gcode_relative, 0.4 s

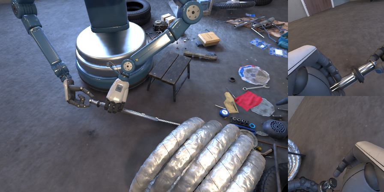R 467 -175 160, 37 89 -27, 74 -46 -49, 19, tips 21 38 176, 21 95 178, 9 62 105, -14 57 94, -31 56 84. L 505 -57 134, -6 -37 -93, -94 32 -7, 23, tips 21 -44 177, 29 -89 178, 5 -88 178, -18 -88 173, -39 -87 155. Camera 1190 78 1002, -64 8 -77, 15 99 -3

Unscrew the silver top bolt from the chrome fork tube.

T1 G91 G1 X-1.7 Y2.8 Z0.2 A12.7 B40.9 C-7.3 S19.3
T2 G91 G1 X0.0 Y0.0 Z0.0 A0.0 B0.0 C0.0 S8.0
